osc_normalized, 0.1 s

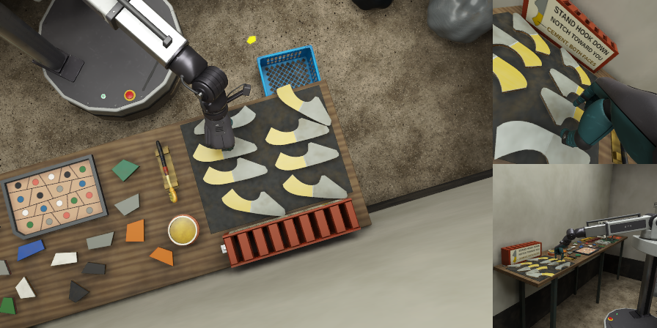R 701 -216 862, -1 5 -100, 56 -82 -5, 27, tips 15 16 122, 15 79 123, 6 36 87, -9 31 78, -18 32 70. Base. Camera 837 -361 2144, -4 8 -100, 90 44 0

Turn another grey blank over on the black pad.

[0.094, 0.014, -0.024, -0.044, 0.042, -0.065, 0.42, 0.000, 0.000, 0.000, 0.000, 0.000, 0.000, 0.000, 0.000, 0.000, 0.000, 0.000, 0.000, 0.000, 0.000, 0.000, 0.000, 0.000, 0.000]
